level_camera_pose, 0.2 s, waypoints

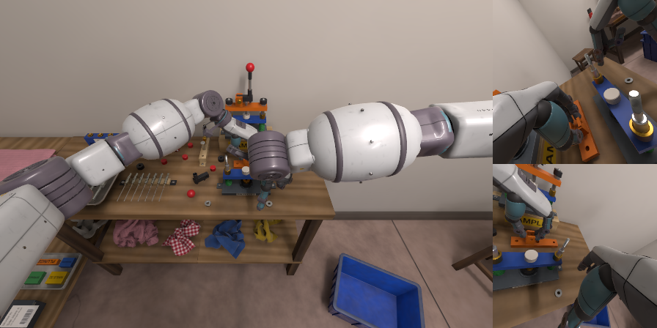R 88 525 390, -6 100 -8, 64 10 76, 85, tips 21 -14 152, 22 128 153, 9 54 95. L 2 563 589, 5 100 1, -100 5 -7, 20, tips 21 -37 153, 33 -77 154, 9 -78 154. Base. Head 0 46. Camera 620, 0 72 69, 100 0 0
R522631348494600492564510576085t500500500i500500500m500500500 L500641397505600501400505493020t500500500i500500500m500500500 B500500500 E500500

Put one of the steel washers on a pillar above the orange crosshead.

R522631348494600492564510576075t500509501i499496501m500500498 L500639397505600501400505493005t502476492i498513496m498512495
